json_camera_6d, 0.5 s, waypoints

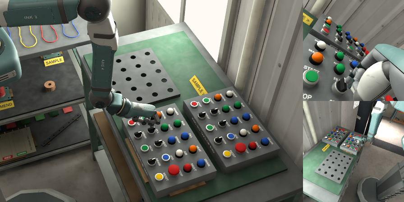R -1 88 1542, 27 66 70, 96 -21 -18, 0, tips 21 44 80, 17 48 125, 6 44 74. Camera 1276, 2 -69 -72
{"arm": {"position": [-0.001, 0.088, 1.542], "rotation": [-0.024, -0.724, 0.689, 0.961, -0.206, -0.183], "gripper": 0.000, "thumb": [0.021, 0.044, 0.080], "index": [0.017, 0.048, 0.125], "middle": [0.006, 0.044, 0.074]}}

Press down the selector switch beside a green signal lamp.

{"arm": {"position": [-0.004, 0.099, 1.554], "rotation": [-0.023, -0.724, 0.690, 0.961, -0.206, -0.185], "gripper": 0.000, "thumb": [0.022, 0.045, 0.081], "index": [0.018, 0.047, 0.125], "middle": [0.006, 0.044, 0.075]}}
